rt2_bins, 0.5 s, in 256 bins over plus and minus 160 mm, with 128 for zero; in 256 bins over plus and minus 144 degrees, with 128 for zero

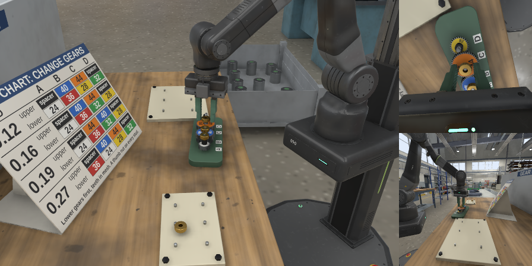R 473 -134 70, 0 0 -100, -70 71 1, 29. Camera 924 622 529, -43 -75 -50, -87 49 0

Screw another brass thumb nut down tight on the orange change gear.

0 128 128 128 128 128 184 187
